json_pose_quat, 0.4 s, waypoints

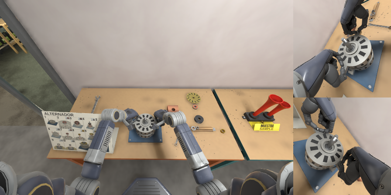R 478 -77 117, -1 0 -100, 90 44 0, 1, tips 17 35 106, 19 57 108, 7 45 65, -10 42 58, -22 41 52. L 479 89 117, -1 1 -100, -77 64 1, 0, tips 18 -34 106, 21 -55 108, 7 -44 65, -10 -42 58, -22 -42 52. Base. Head 0 50. Camera 110 -1 811, 64 0 -77, 0 -100 0
{"right": {"position": [0.478, -0.077, 0.117], "rotation": [0.003, -0.530, -0.848, 0.000], "gripper": 0.001, "thumb": [0.017, 0.035, 0.106], "index": [0.019, 0.057, 0.108], "middle": [0.007, 0.045, 0.065], "ring": [-0.010, 0.042, 0.058], "little": [-0.022, 0.041, 0.052]}, "left": {"position": [0.479, 0.089, 0.117], "rotation": [0.003, 0.425, -0.905, -0.006], "gripper": 0.000, "thumb": [0.018, -0.034, 0.106], "index": [0.021, -0.055, 0.108], "middle": [0.007, -0.044, 0.065], "ring": [-0.010, -0.042, 0.058], "little": [-0.022, -0.042, 0.052]}, "base": [0.000, 0.000, 0.000], "head": [0.001, 0.872]}

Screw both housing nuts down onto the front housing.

{"right": {"position": [0.477, -0.075, 0.116], "rotation": [0.000, -0.632, -0.775, -0.002], "gripper": 0.000, "thumb": [0.019, 0.044, 0.102], "index": [0.021, 0.047, 0.103], "middle": [0.007, 0.045, 0.063], "ring": [-0.010, 0.043, 0.056], "little": [-0.022, 0.042, 0.051]}, "left": {"position": [0.480, 0.090, 0.116], "rotation": [0.002, 0.303, -0.953, -0.002], "thumb": [0.019, -0.044, 0.102], "index": [0.021, -0.047, 0.104], "middle": [0.007, -0.045, 0.064], "ring": [-0.010, -0.043, 0.056], "little": [-0.021, -0.041, 0.051]}}
